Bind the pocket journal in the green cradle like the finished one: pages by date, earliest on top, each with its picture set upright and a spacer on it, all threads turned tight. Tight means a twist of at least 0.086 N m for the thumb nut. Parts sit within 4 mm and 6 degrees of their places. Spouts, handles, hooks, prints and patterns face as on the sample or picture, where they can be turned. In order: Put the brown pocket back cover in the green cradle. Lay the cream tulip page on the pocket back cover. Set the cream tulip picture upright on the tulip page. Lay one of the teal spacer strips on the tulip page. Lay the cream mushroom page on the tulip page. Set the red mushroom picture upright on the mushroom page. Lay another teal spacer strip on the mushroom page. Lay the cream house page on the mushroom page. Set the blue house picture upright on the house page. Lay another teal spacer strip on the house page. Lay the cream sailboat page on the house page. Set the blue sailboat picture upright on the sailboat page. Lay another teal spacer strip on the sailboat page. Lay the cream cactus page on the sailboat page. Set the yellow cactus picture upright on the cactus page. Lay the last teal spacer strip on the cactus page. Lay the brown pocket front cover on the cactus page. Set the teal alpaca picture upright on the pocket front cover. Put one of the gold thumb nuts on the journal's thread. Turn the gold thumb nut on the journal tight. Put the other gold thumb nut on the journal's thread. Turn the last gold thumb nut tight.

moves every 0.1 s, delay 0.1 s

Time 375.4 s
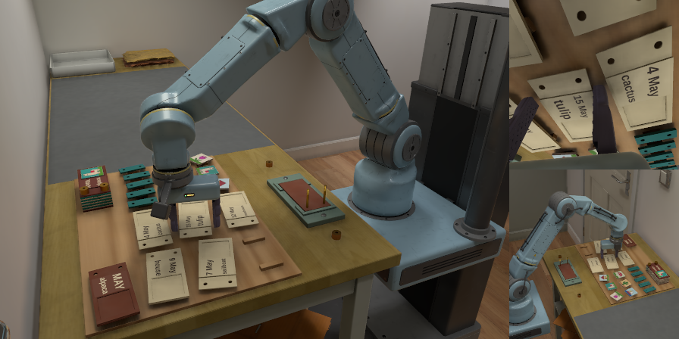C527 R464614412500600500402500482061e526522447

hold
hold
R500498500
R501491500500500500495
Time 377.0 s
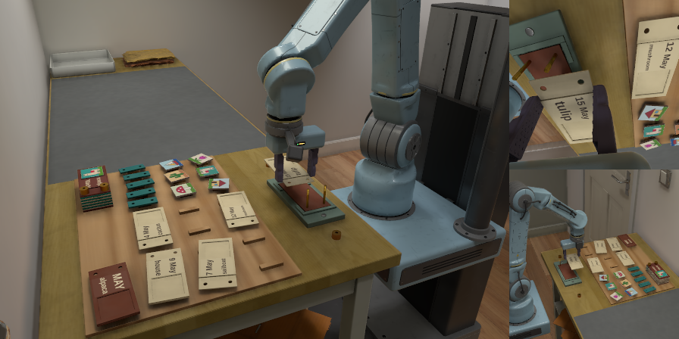C527 R514600432499600499407499463057e565501473

R514501505
R507500502500499500500
R503500501
hold
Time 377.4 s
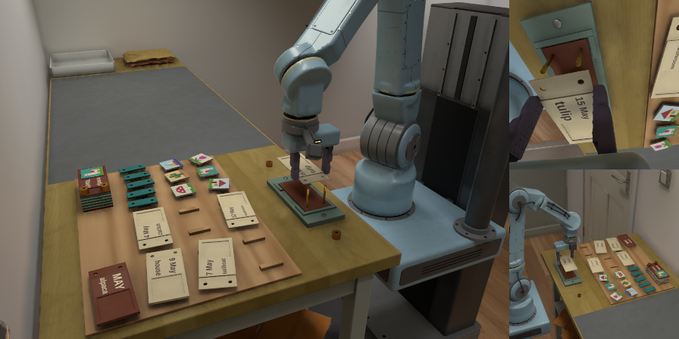C527 R520600435500600500408500461057e570500477

hold
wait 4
R501502498
R502503497
R502503496
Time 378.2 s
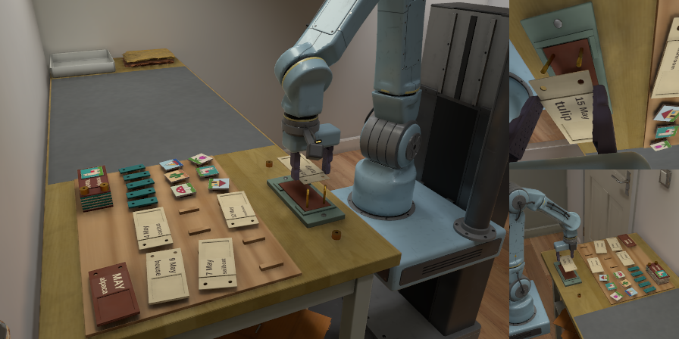C527 R520600435500600500408500461057e570500477

R501503496500499500500
R501503496
R501503497
R501504498
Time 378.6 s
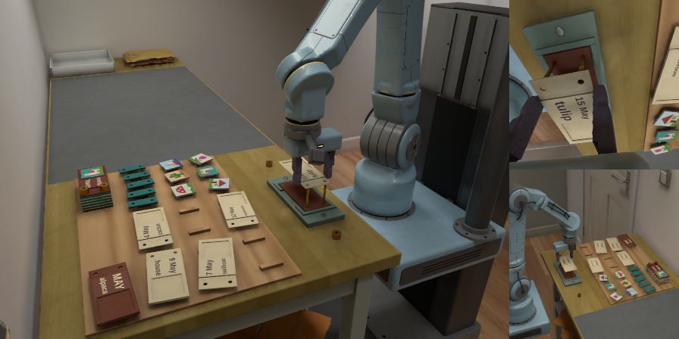C527 R520602433500600500408500460057e569500476

R500504500
R500503500
hold
R500501500
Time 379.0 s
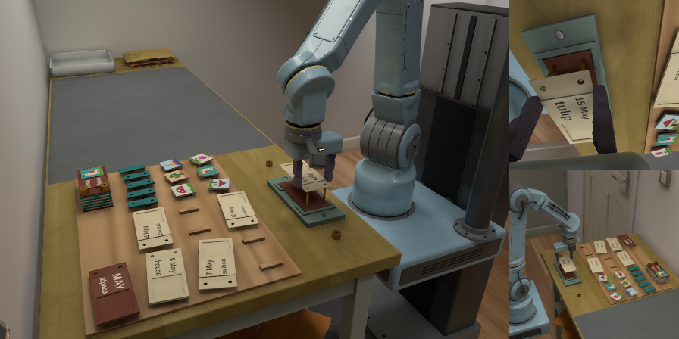C527 R521603432500600500408500460057e568500475

R500502500
R500504500
R500505500
R500505500
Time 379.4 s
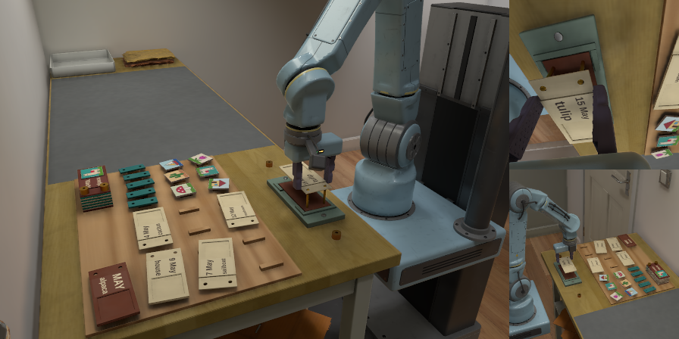C527 R521604432500600500408500460057e567500474

R500504500
R500503500
R500502500
R500502500
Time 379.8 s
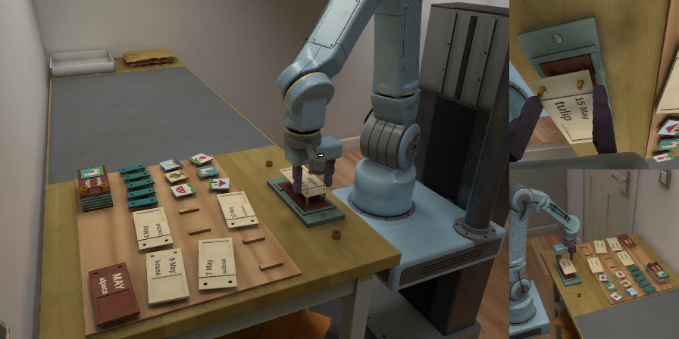C527 R521606432500600500408500460057e566500473

R500502500
R500504500
R500505500
R500505500
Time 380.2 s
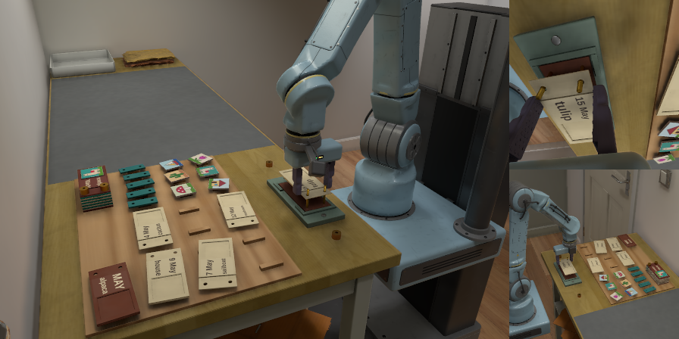C527 R521608432500600500408500460057e565500473

R500505500
R500505500
R500505500
R500505500
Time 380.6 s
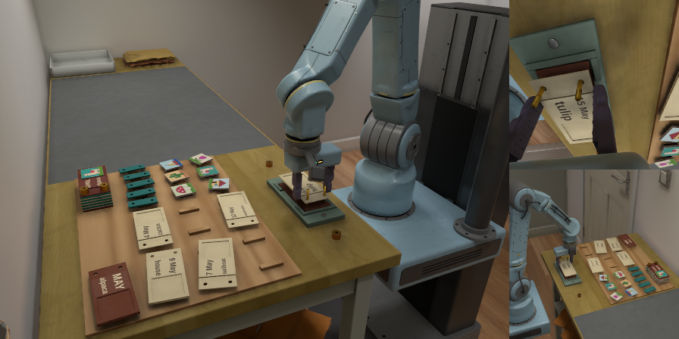C527 R521609432500600500408500460057e564501472

R500506500
R500506500
R500505500
R500505500
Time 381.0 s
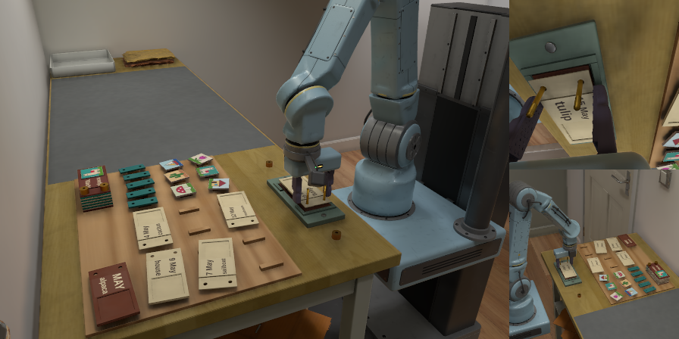C527 R521612432500600500408500460057e563501470

R500504500
hold
R500501500
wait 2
R500501500500500500510
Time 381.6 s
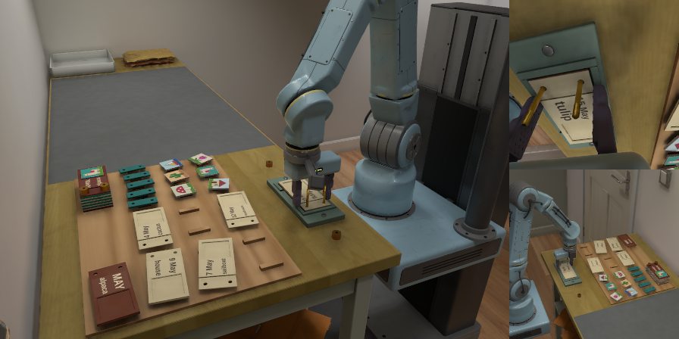C527 R521613432500600500408500460057e562501469

R500501500500500500506
hold
hold
hold
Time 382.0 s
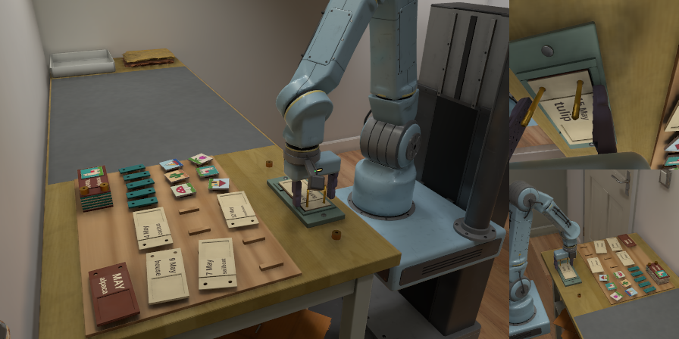C527 R521614432500600500408500460067e562502469

hold
R499498500
R499491500
R498480500500499500500
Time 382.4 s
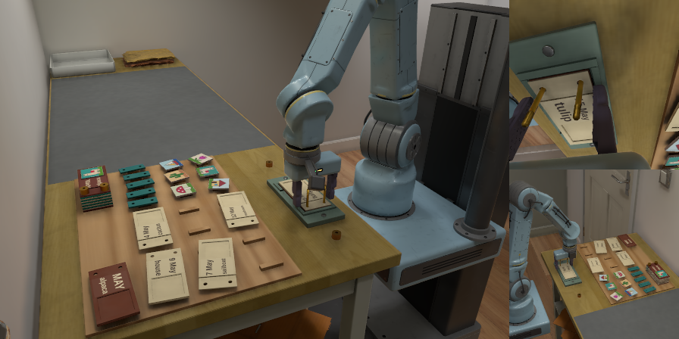C527 R521614432500600500408500460065e562501469

R499469500
R498468502500497500500
R494478507500488500500
R489490512500479500487
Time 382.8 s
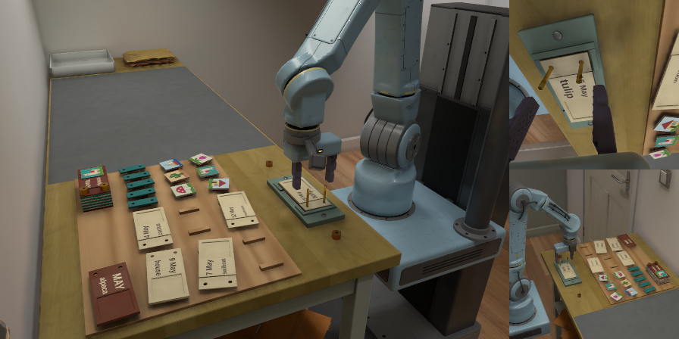C527 R520601433500600500410499456063e569500477

R485498517501470500500
R483500521501464500500
R481500522500462500500
R481500522500462501500
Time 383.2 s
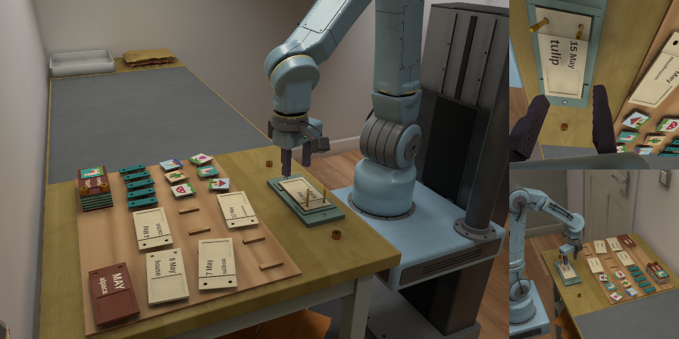C527 R514600440500600500434500425050e568500477

R482500521501462501500
R482500521501462500500
R481500522500462500500
R481501522500462500500
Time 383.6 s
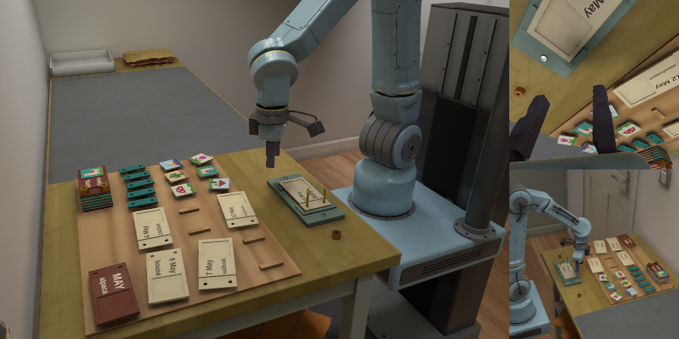C527 R505600450500600500492500400050e564500478

R481500522501462501500
R481500522501461501500
R481500523500460500500
R481501523500460500500
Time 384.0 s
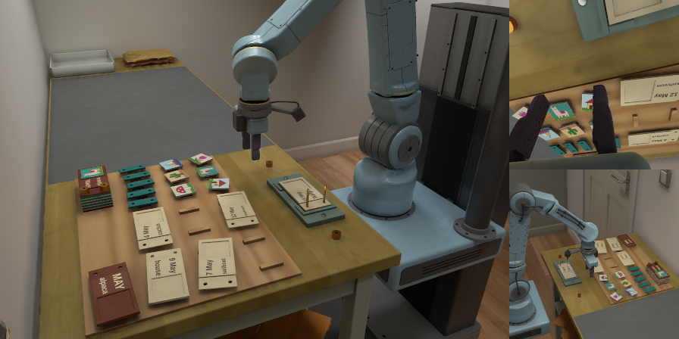C527 R496600460500600500548500412050e560501478

R481502523501460501500
R481504523501460501500
R480506523500459500500
R480508523500459500500
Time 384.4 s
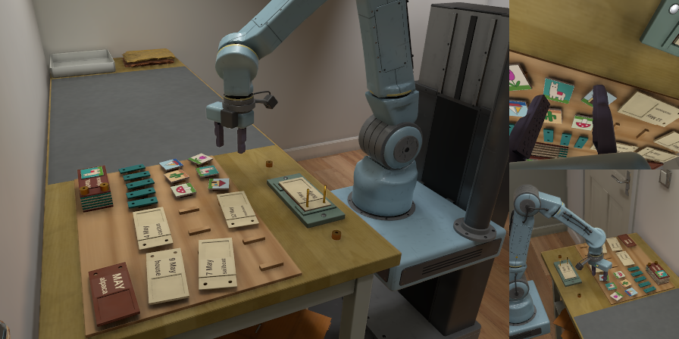C527 R488601470500600500589500455050e553502479

R479510524500458501500
R479510525501457501500
R479511525501456500500
R479510525500457500500
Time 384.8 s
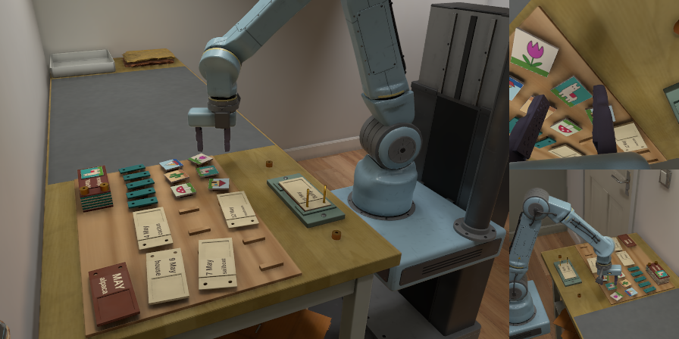C527 R480605479500600500600500508050e546504481

R480509524500460500500
R483506521500464501500
R488504514500474500500
R493502508500485500500
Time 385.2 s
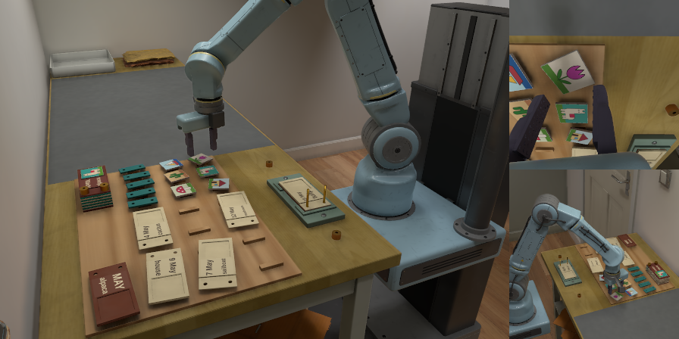C527 R471609488500600500578500563050e537508486

R496501504500493500500
R499500502500497500500
hold
hold
